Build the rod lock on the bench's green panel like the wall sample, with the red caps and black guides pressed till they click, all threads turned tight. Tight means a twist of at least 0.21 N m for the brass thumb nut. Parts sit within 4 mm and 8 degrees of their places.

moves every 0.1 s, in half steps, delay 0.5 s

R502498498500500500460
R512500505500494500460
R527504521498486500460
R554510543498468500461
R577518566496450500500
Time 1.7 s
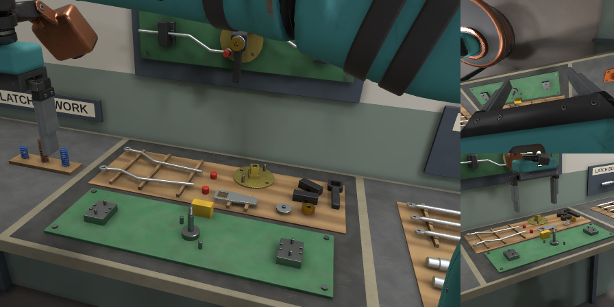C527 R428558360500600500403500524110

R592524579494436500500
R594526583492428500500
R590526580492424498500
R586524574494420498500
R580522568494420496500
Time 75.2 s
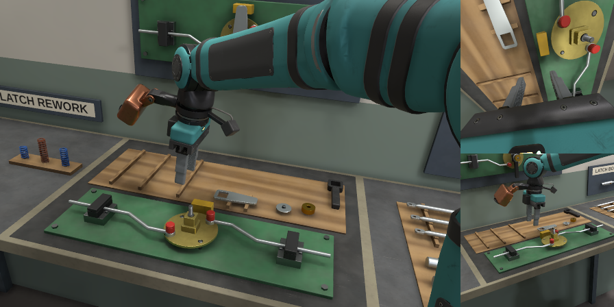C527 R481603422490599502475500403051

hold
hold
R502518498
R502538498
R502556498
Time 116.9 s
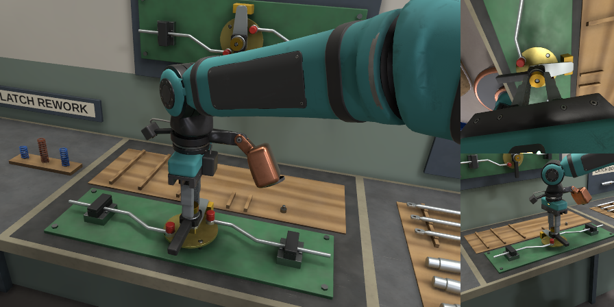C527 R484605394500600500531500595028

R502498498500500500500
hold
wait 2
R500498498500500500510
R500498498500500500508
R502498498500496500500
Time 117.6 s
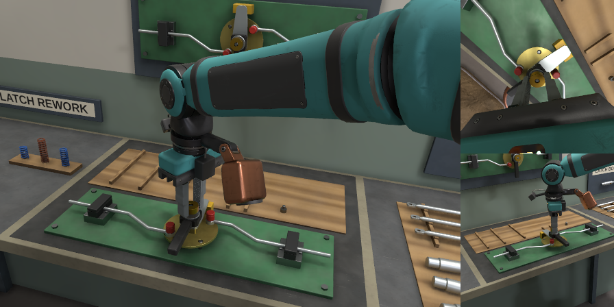C527 R484605394500600500566499575028

R502498498500462500500
R502498498500418500500
R502498498500380500500
R502498498500366500500
R502498498500362500500
R500496496500362500500
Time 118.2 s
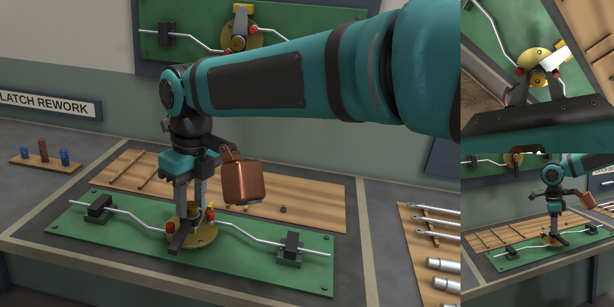C527 R484606394500600500566499575036

R500496498500362500500
R500496498502364500500
R502498498502364500500
R502498496502364500500
R502498496500362500500
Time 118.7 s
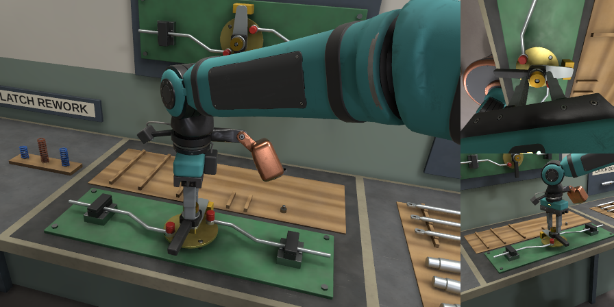C527 R484606394500600500493500600036

R502498498500362500500
R502498500500362502500
R502498498500364502500
R502496498500364502500
R502496498500364500500
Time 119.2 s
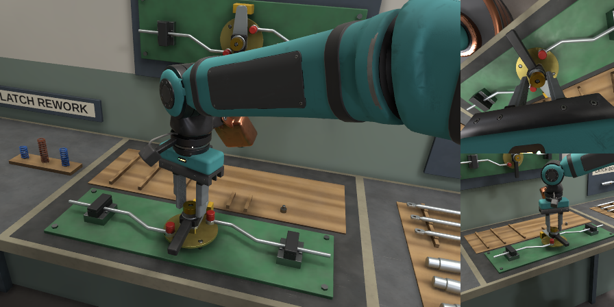C527 R484606394500600500411500545036

R502496498500362500500
R500498498500362500500
R500498498500364502500
R502498498500364502500
R502498498500364500500
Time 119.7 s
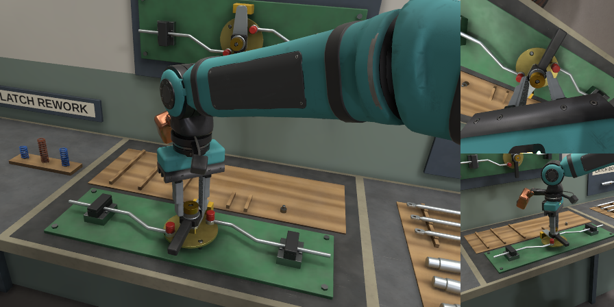C527 R484606394500600500415500447036

R502498498500362500500
R500498498500362500500
R502498498500364500500
R502498498500364500500
R502498498500364498500
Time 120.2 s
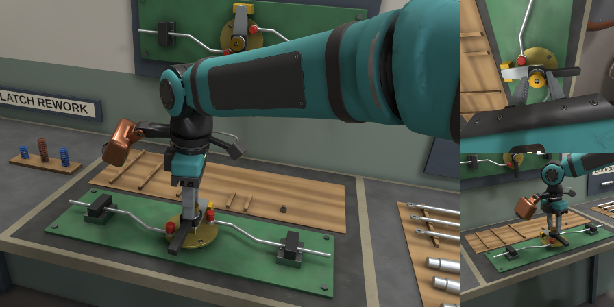C527 R484606394500600500502500400036

R500498498500362498500
R500496498500366498500
R500496498500400500500
R502496498500444500500
R502498498
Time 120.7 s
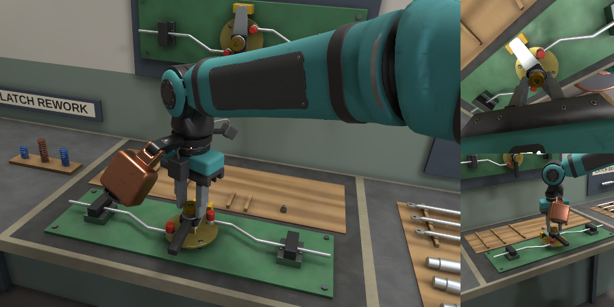C527 R484606394500600500586501450036

R502498498500498500464
hold
hold
hold
R502498498500504500500
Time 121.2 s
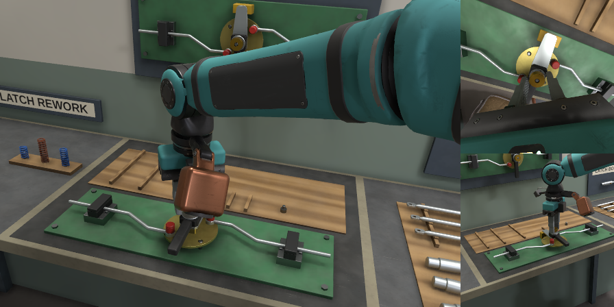C527 R484605394500600500595500532036

R502498498500538500500
R502498498500582500500
R502498498500618500500
R502498498500634500500
R502498498500638500500
R502498498500638500500
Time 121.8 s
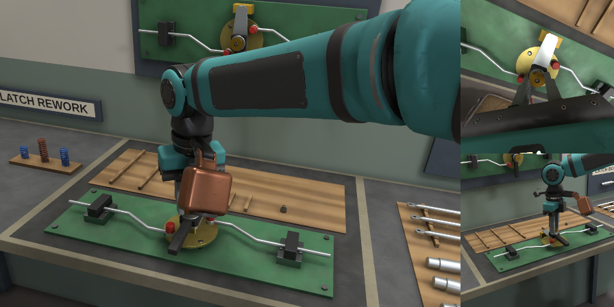C527 R484606394500600500595500533028

R502498498500638500500
R504498498500638500500
R504498498500638500500
R504498498500638500500
R504498498500638500500
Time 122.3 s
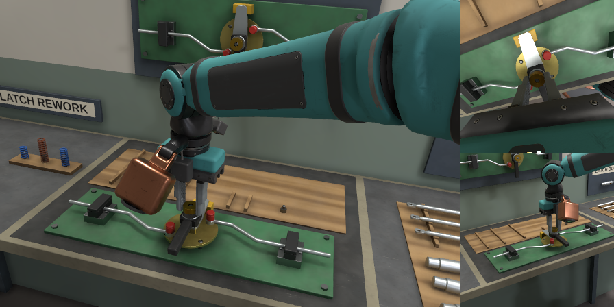C527 R484606394500600500590500456028

R504498498500638500500
R504496496500638500500
R504496496500638500500
R504496496500638500500
R504496496500638500500
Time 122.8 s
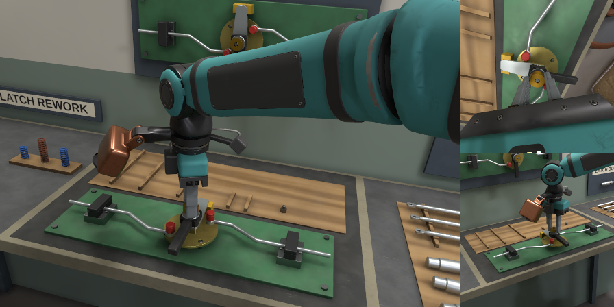C527 R484606394500600500509500400028

R504496496500638500500
R504496496500638500500
R502496496498638500500
R502496494498638500500
R502496494498638500500
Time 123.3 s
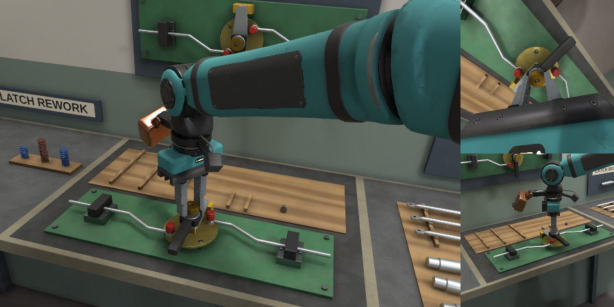C527 R484606395500600500420500441028

R502496496498638500500
R502496496498636500500
R502496496498636500500
R500496496500636500500
R500496496500638500500
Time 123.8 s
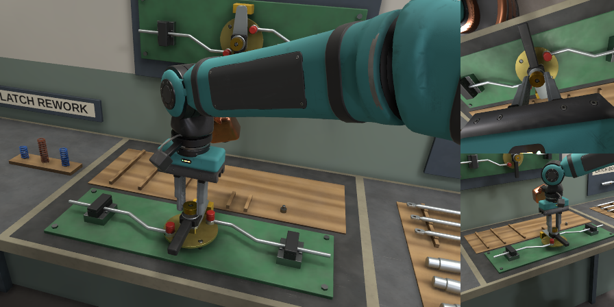C527 R484606395500600500408500538028

R500496496500638500500
R500496496500634502500
R500496498500600502500
R500496498500556502500
hold
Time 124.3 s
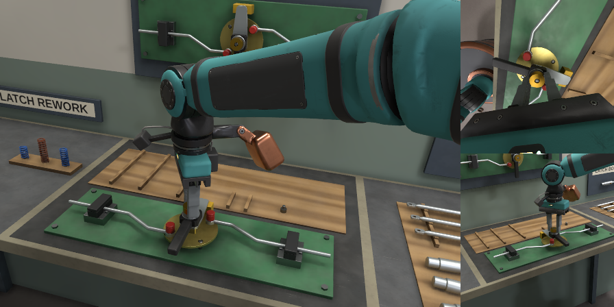C527 R484606394500600500485500599028

hold
hold
R500496498500500500510
R500496498500500500508
R502496498
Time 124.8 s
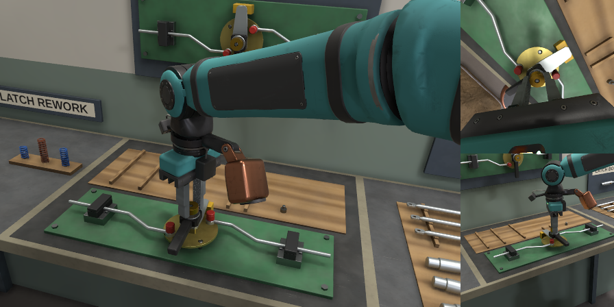C527 R484606394500600500564500577028

hold
R502498498500496502500
R502498498500462502500
R502498498500418500500
R502496498500380500500
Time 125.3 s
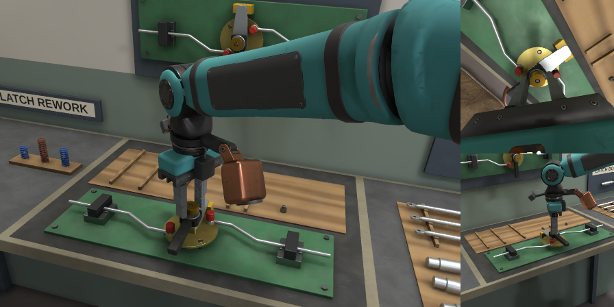C527 R484606394501600500565499576036

R500496498500366500500
R500496496500362500500
R502498496502362500500
R502498496502362500500
R502498498502364500500
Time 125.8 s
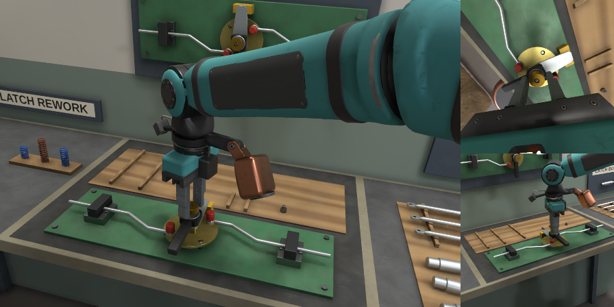C527 R484606394500600500542500591036

R500498498500364500500
R500498498500364500500
R502498498500362500500
R502496498502362502500
R502496498502364502500
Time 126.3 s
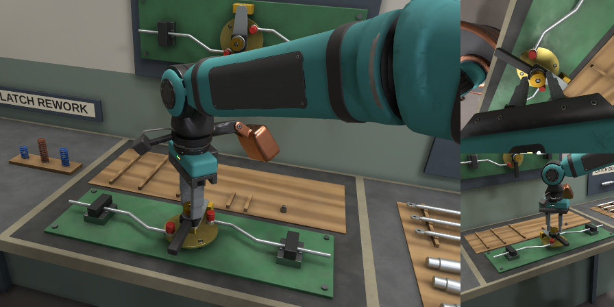C527 R484606394500600500444500583036

R502496498500364502500
R502498498500364500500
R502498498500362500500
R502498498500364500500
R502498498500364502500
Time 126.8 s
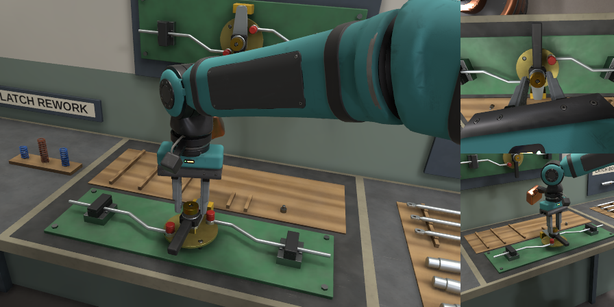C527 R484606394500600500400500494036

R502498498500364502500
R500498498500362500500
R500496498500362500500
R500498498500362500500
R502498500500364500500
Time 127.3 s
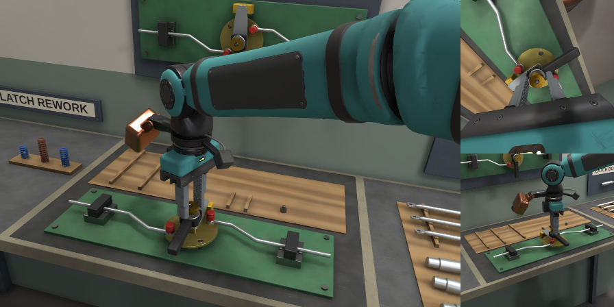C527 R484606394501600500453500412036

R502498498500364500500
R502498498500364500500
R502498498500362498500
R502498498500362498500
R500496498500366498500
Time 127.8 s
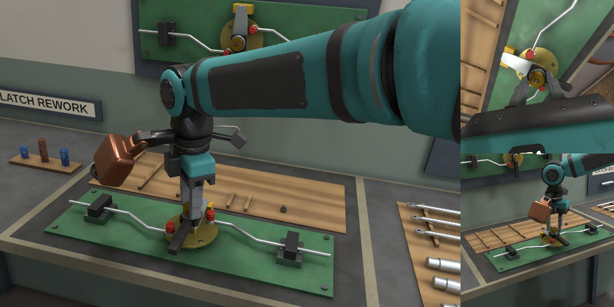C527 R484606394500600500552500414036

R500496498500400500500
R500498498500446500500
R502498498
R502498498500498498464
hold
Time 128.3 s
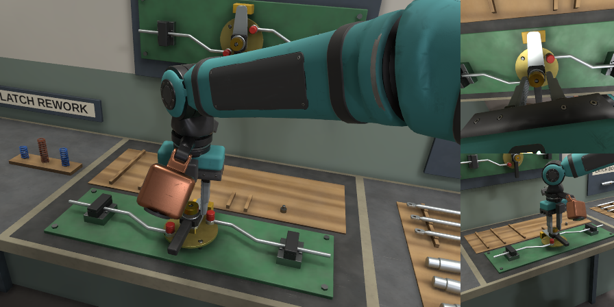C527 R484606394500600500600500500036

hold
hold
R502498498500504500500
R502498498500538500500
R502498498500582500500
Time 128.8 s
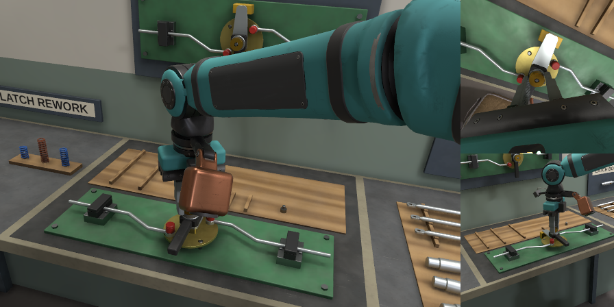C527 R484606394500600500594500534029

R502498498500620500500
R502498498500634500500
R502498498500638500500
R504498498500638500500
R504498498500638500500
R504496498500638500500
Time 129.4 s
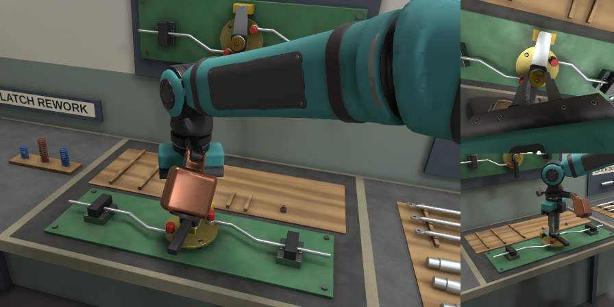C527 R484606394500600500600500506028

R504496498500638500500
R504496498500638500500
R506496498500638500500
R506496496500638500500
R506496496500638500500
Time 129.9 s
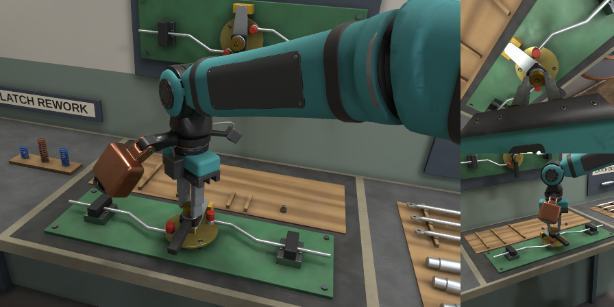C527 R484606394500600500558500418028

R506496496500640498500
R506496496500640498500
R504496494500638498500
R504496494498638498500
R504496494498638498500
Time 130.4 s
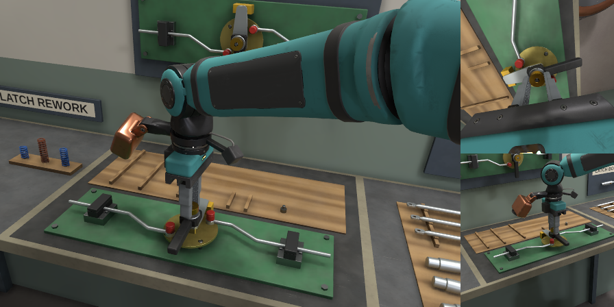C527 R484606395499600500460500408028

R504496494498638500500
R504496494498638500500
R504496494498638500500
R502496494498638500500
R502496494498638500500
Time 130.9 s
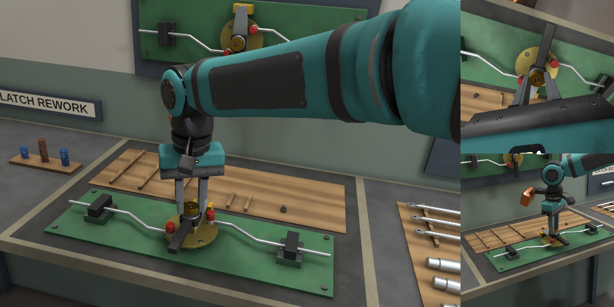C527 R484606395500600500401500487028

R502496494498638500500
R502496496498638500500
R500496496498638502500
R500496496500638502500
R500496496500636502500
